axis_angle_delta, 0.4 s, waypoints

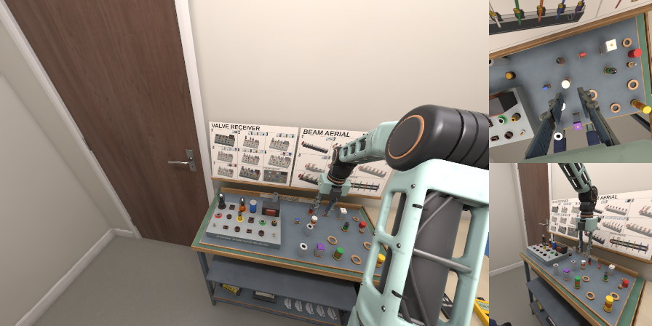R 555 -98 145, 5 0 -100, 0 -100 -1, 36. Base. Camera 7 151 714, 82 15 -55, 18 -98 0

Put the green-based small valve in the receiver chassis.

position: 1.7 -13.2 -3.8; rotation: -0.04 1.00 0.00 3.1
base: 0.0 0.0 0.0
